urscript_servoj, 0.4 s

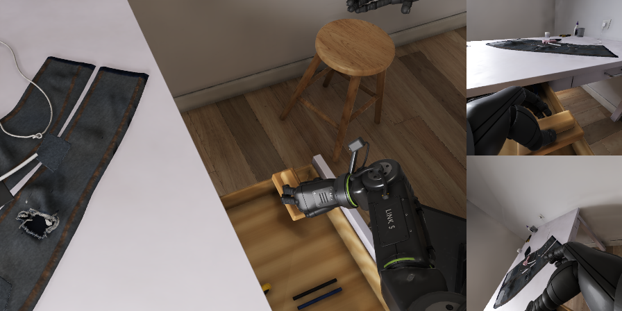R joints 107 50 -79 140 -135 63 -7, 443 -7 1067, 34 93 -12, 89 -36 -26, 81, tips 13 -10 103, 18 89 104, 3 90 105, -11 90 102, -24 88 86. L joints 93 60 -119 136 20 -73 155, 476 186 743, 41 -46 -79, -70 -71 5, 20, tips 12 -23 104, 20 -56 105, 5 -57 105, -9 -35 48, -19 -35 43. Torso joints 528. Camera 452 646 1494, 19 -53 -82, -93 -37 3
servoj([1.8628, 0.8683, -1.3760, 2.4477, -2.3482, 1.1001, -0.1226]) # right
rq_move(0) # right
set_thumb([0.013, -0.010, 0.103]) # right
set_index([0.018, 0.089, 0.104]) # right
set_middle([0.003, 0.090, 0.105]) # right
set_ring([-0.011, 0.090, 0.102]) # right
set_little([-0.024, 0.088, 0.086]) # right
servoj([1.6207, 1.0557, -2.0704, 2.3742, 0.3474, -1.2674, 2.7002]) # left
rq_move(191) # left
set_thumb([0.012, -0.023, 0.104]) # left
set_index([0.020, -0.056, 0.105]) # left
set_middle([0.005, -0.057, 0.105]) # left
set_ring([-0.009, -0.035, 0.048]) # left
set_little([-0.019, -0.035, 0.043]) # left
set_torso([0.528])

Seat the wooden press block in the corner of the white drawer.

servoj([1.8595, 0.8689, -1.3755, 2.4499, -2.3522, 1.1009, -0.1213]) # right
servoj([1.4998, 1.0026, -2.1053, 2.3986, 0.2027, -1.3408, 2.8027]) # left
rq_move(238) # left
set_thumb([0.015, -0.051, 0.093]) # left
set_index([0.018, -0.042, 0.101]) # left
set_middle([0.004, -0.044, 0.100]) # left
set_little([-0.018, -0.034, 0.044]) # left
